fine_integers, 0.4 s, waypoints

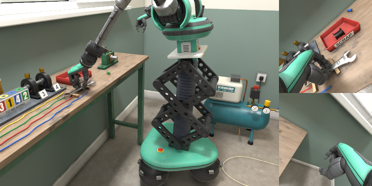R 418 -348 966, 6 -1 -100, 98 -17 6, 17, tips 15 24 125, 15 69 125, 6 44 75, -10 40 66, -21 39 60. L 385 525 822, 1 -1 -100, -100 4 -1, 13, tips 15 -31 124, 24 -59 125, 6 -59 125, -10 -40 60, -21 -39 54. Base. Camera -233 1350 1227, 33 -85 -40, -93 -36 1
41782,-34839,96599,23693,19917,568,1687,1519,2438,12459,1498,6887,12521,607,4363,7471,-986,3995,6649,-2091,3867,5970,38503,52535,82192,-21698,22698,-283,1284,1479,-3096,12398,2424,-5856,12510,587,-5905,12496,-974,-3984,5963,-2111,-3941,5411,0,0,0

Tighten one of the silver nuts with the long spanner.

41764,-34861,96593,23694,19918,571,1663,1530,2454,12384,1467,6914,12517,597,4357,7472,-991,3999,6661,-2135,3869,5953,38491,52336,83774,-21426,22418,256,51,1702,-4696,11869,2263,-5042,12216,553,-5248,12209,-982,-3998,5825,-2111,-4041,5211,10,12,1
